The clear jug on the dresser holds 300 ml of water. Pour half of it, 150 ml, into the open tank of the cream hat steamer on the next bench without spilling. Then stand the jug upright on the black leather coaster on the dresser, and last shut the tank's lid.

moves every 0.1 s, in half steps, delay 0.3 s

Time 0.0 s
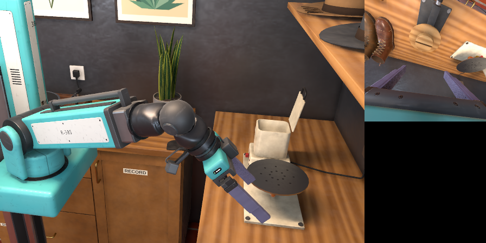C527 R545631413568573502495502600128e478588425

hold
R501500504496496501500
R504500509492492502497
R507502523484482502500
R510502537474472504497
R511504549466460506500
R513506558460452505496
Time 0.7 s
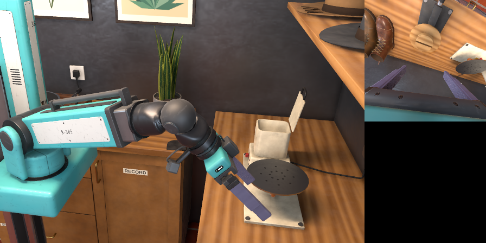C527 R546631415568574501491506599125e479588426

R514508562456448506500
R513508567456446506497
R512510569457446508500
R512512569459444507496
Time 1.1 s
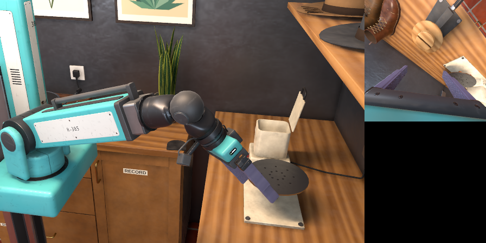C527 R549632425564576502461531587118e482587433

R510512570461444507500
R508512570461444507497
R504514573461442507500
R502514573463442507496
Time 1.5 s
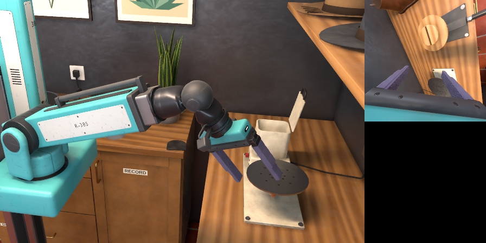C527 R551634440560580502431550551111e487587445

R501514574463442509500
R499516576465442508497
R497516577465440508500
R495516577467440508496
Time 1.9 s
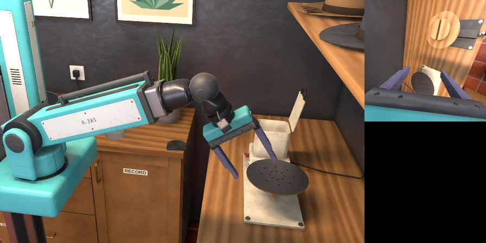C527 R552637455555584502416554503104e491587458

R493516577467438508500
R490516580469438507496
R486516581469438507500
R481516580471438507496
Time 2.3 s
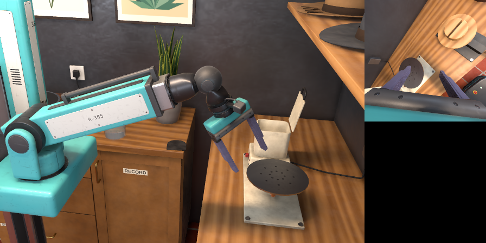C527 R551641472548587502423544454097e494588471

R480516583471438509500
R476516583473436508496
R472516584473436508500
R468514583475436508495
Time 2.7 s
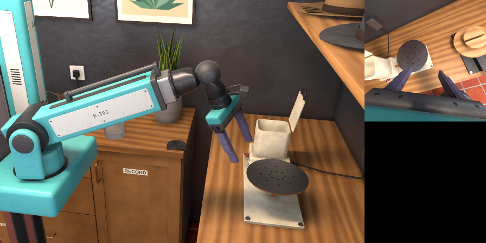C527 R548644489543590503452525416089e495589484

R464514586478436509500
R460514587478434509496
R457512588478434509500
R450512587479434509495
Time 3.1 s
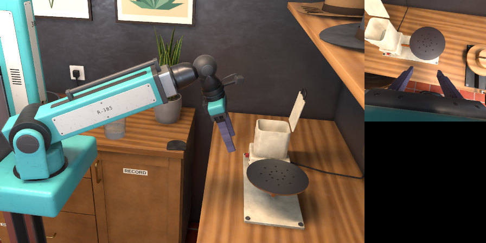C527 R542647507536593503495505400080e494590499

R446512588482434510500
R442512589484432510496
R437510590486432509500
R430508590486434509495
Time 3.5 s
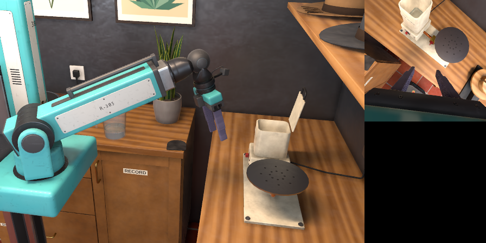C527 R532650525529596503543490410071e490591514

R426508589488436511500
R424508587490436510500
R423508585492438510500
R418508582492440510500
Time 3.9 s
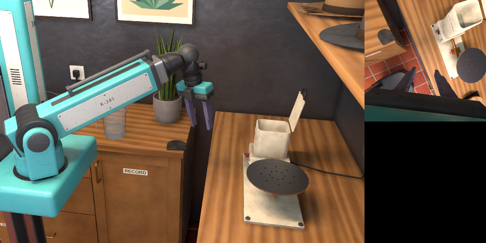C527 R518652544521598503581485443062e484592529

R416506581494442510500
R416506579496444509500
R413506575496446511500
R410508574498448511500
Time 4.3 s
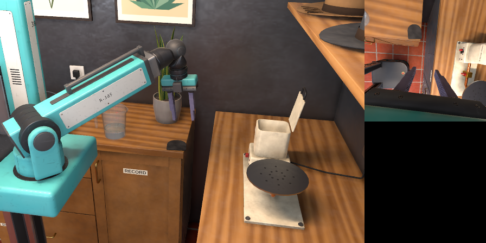C527 R501654562512599503598488485062e475592544

R410508574498450511500
R410508572500452510500
R409508570502454510500
R407508567502456510500
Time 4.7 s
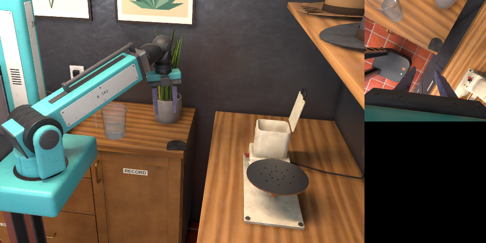C527 R483655578504600504597495524062e465593557

R405508567502456510500
R405510567504458509500
R406514565504460509500
R406516563504460509500
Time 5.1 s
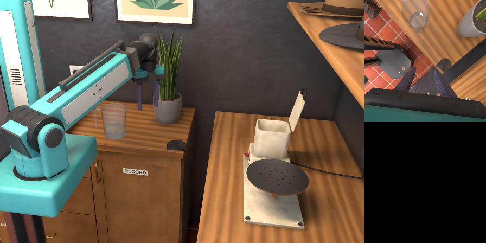C527 R463657593497600504583501555062e453594569

R404516563504462509500
R404518563507464511500
R405522561507464511500
R405524561508466508500
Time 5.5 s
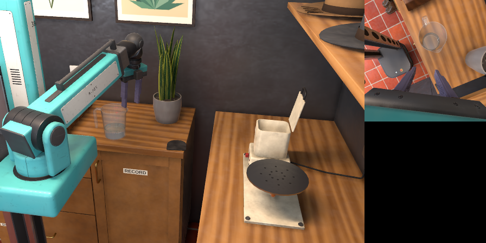C527 R443660607490599504563504578062e441597581

R405526561508468508500
R405528559509468510500
R414528555507472511500
R425528548506476509500
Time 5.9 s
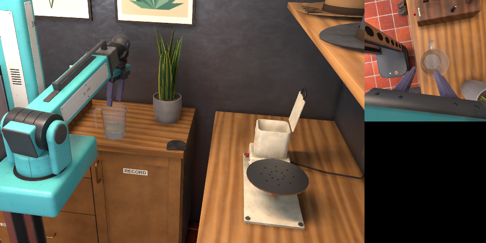C527 R422665620483598504540503591062e429601592

R443522536505482505500
R462514523505488503500
R482508510503494503500
R495504503
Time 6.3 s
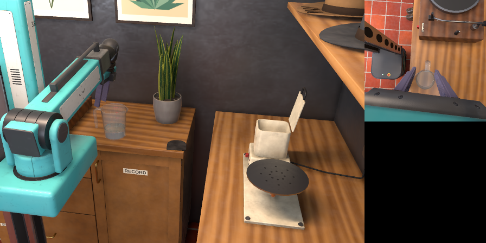C527 R405671631476597504521501598062e418606603

hold
hold
R498508500
R496520501
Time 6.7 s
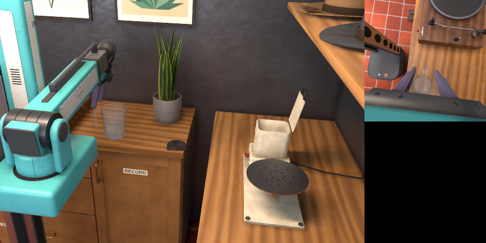C527 R401673633474597504517500599062e415609606

R490542502
R486560503500498500500
R484570504
R484572504
R484562502
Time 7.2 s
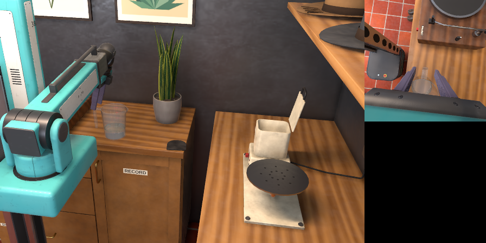C527 R400677633474597504517500599062e414612606

R488548501
R492534502
R494524501
R496512501
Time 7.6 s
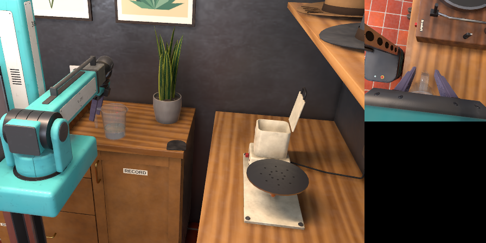C527 R397692634474597504516500599062e411625606

hold
hold
R500498500500500500460
R500498500500500500460
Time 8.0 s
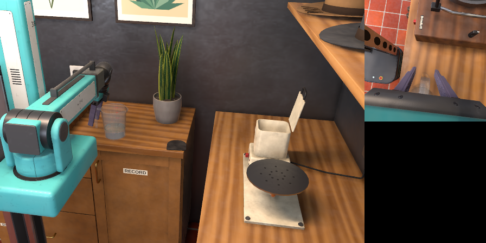C527 R395697634474597504516500599062e410629606

R500500500500500500460
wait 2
R502500500500500500460
R502500500500500500477
hold
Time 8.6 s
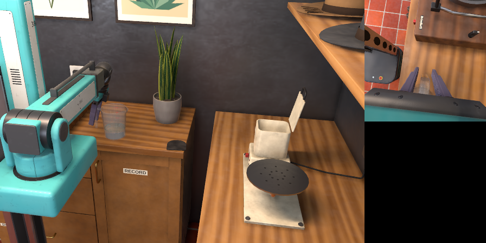C527 R395697634474597504516500599033e410629607

hold
hold
R500498500
R500494500
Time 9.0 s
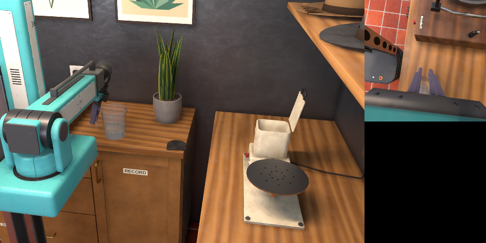C527 R395697634474597504516500599022e410629606

R500486500
R500474500
R502462500
R502454500
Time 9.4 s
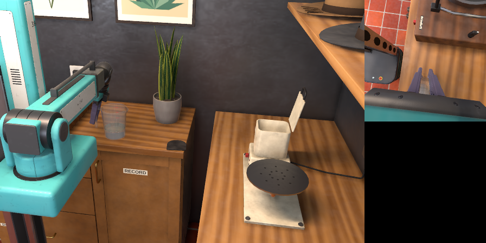C527 R395697634474596504516500599022e410629606

R502456500
R502468500
R500480498
hold
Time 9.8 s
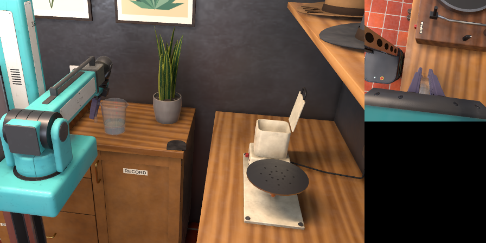C527 R395689634473596504516500599022e410624606

R502494500501500496500
hold
R502498500499500496500
R502498500
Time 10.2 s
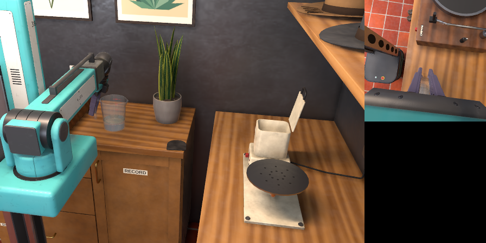C527 R395686634473596504516500599022e410620606

R508494498499502496500
R518490496499504496500
R535484492499508496500
R551478490499510496500
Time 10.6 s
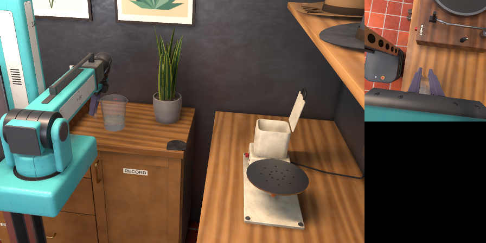C527 R395686634474596504516500599022e410620606

R571470486500516498500
R585464485500520498500
R596460482499522496500
R600460481499522496500
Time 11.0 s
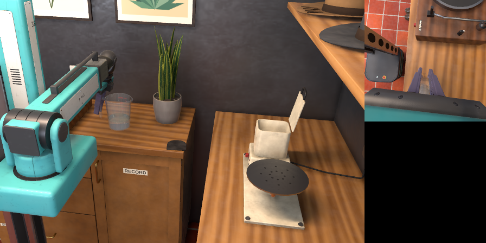C527 R403683633475597506523500597022e415617604

R603458483499522496500
R603458485499524496500
R603458485499524496500
R603458485499522496500
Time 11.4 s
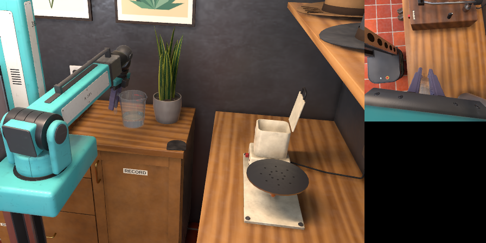C527 R423675629476596510538500592022e430611599

R606458486499522496500
R606458488500522498500
R604458488500522498500
R604458490499522496500
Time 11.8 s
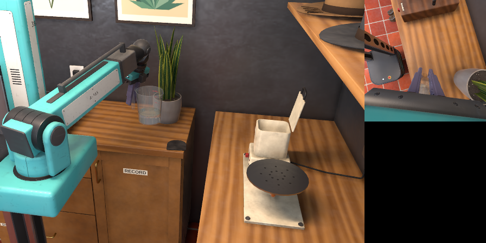C527 R445666626478597514553500585022e447604594

R604458490497522497500
R605458492497522497500
R605458494499522496500
R605458494499522496500
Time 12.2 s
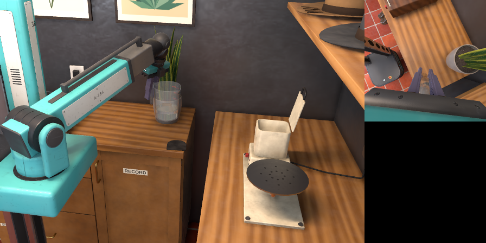C527 R467658624481596518567499575022e465597591

R605460494498522498500
R606460496498522498500
R606460496500522498500
R606460496502522498500
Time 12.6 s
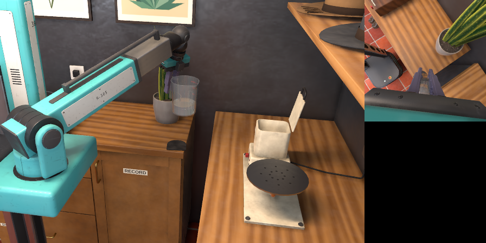C527 R489649623484596521578500563022e483589590

R606462498506522501500
R607464502512520506500
R607466502516520507500
R607466502520520508500
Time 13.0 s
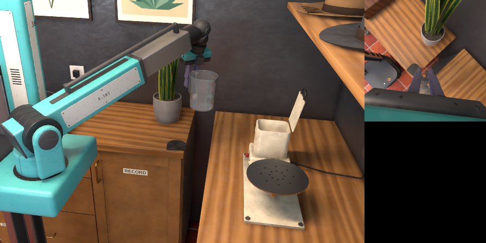C527 R512641622487596525587499550022e501582589

R605468501525520509500
R607470500527520508500
R610472497530522507500
R610474497532522507500
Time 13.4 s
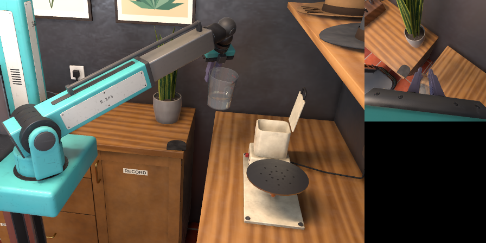C527 R535635623485590541593500536022e523578582

R611476493534520506500
R611482491536520506500
R606486488538520506500
R597490486536518504500
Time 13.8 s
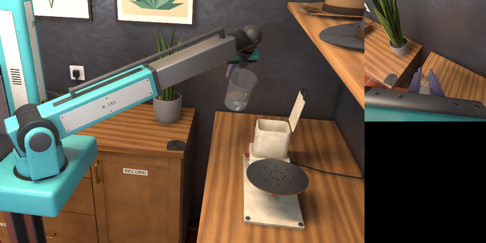C527 R558629623487576564598499522022e543581568

R580494484529514502500
R562496486523510501500
R540496489515508501500
R525498492508506500500
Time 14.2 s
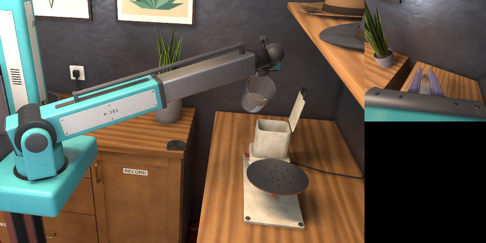C527 R579627620493555583600499509022e560592554

R509498496
hold
R500498500498500502500
R498498500
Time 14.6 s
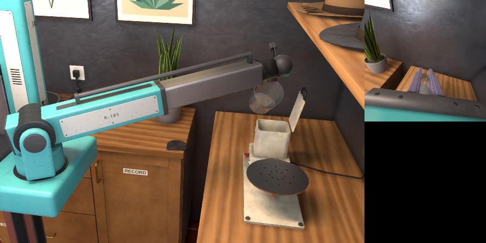C527 R588627618497545589600499504022e566599547

hold
hold
hold
R500496498
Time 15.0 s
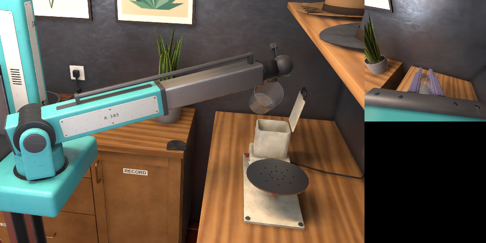C527 R588627618497545589600500504022e567599547

hold
R498496498
hold
hold
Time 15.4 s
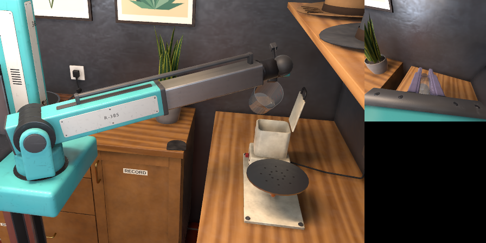C527 R588627618497545589600500504022e567599547

hold
hold
hold
hold
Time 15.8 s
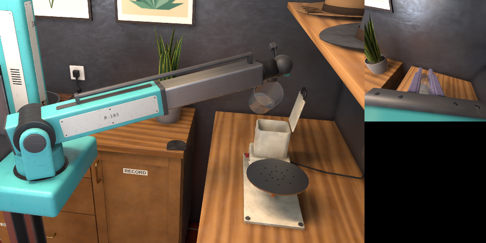C527 R587627618497545589600500504022e566599547

hold
R500498498498500500500
hold
R499496496502500500500
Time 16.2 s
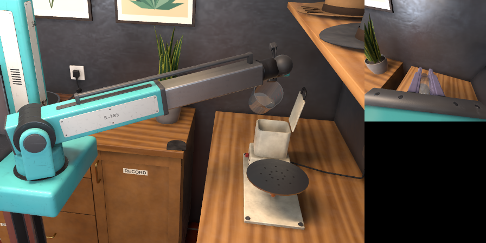C527 R587627618497545589600500504022e566599547

R500492492508500500500
R499492486513500501500
R498494484515500501500
R498494484516500500500
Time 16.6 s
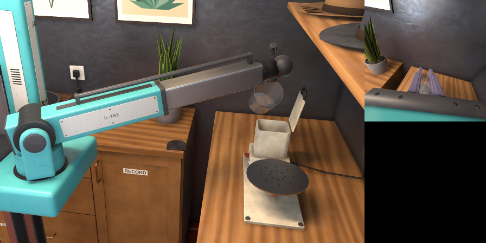C527 R587627618497544590600500504022e566599547

R500492482515500501500
R500492484513500501500
R500492490508500500500
R499492494506500501500
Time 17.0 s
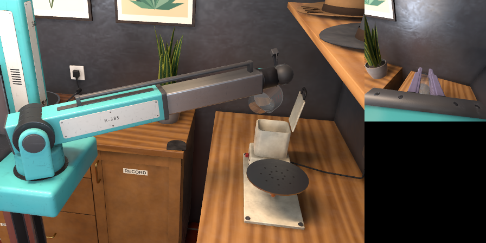C527 R587626615497533594600500503022e566605542

R499494494504500501500
R500494492504500501500
R500494492504500499500
R499494494506500499500
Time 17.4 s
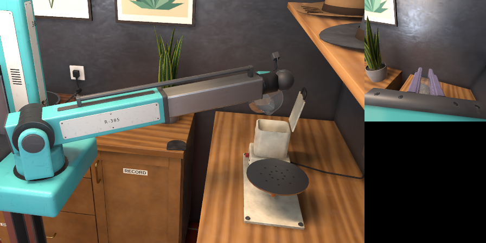C527 R587625613497526596600500503022e566608538

R499494494506500501500
R501494494504500501500
R501492494504500501500
R499492494504500499500
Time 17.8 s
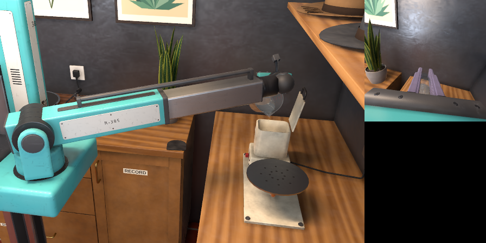C527 R587624612497522597600500503022e566610536

R499492494506500499500
R499492494506500501500
R500494492504500501500
R500494492504500501500
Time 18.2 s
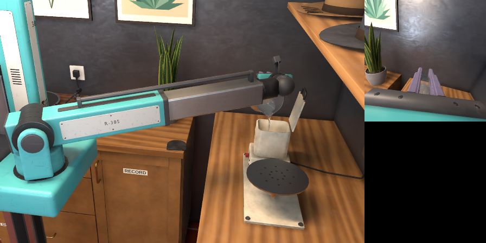C527 R587623611497519598600500503022e566612535

R498492492506500499500
R498494492506500499500
R500494492504500501500
R501494494504498501500
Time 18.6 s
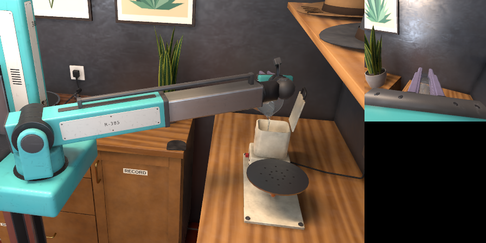C527 R588622609497514599600500503022e566613533

R501494494506498501500
R500494492506500501500
R500492492504502501500
R499492494504500499500
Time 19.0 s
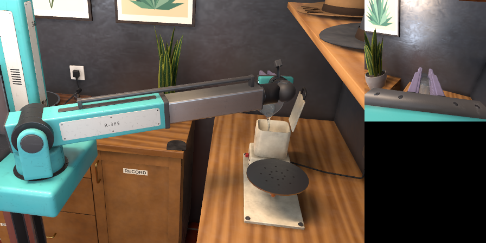C527 R588621608496510599600500504022e566615532

hold
hold
hold
hold
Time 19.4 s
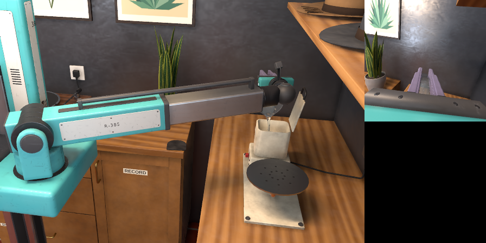C527 R588620607496507600600500504022e566616530

hold
hold
hold
hold
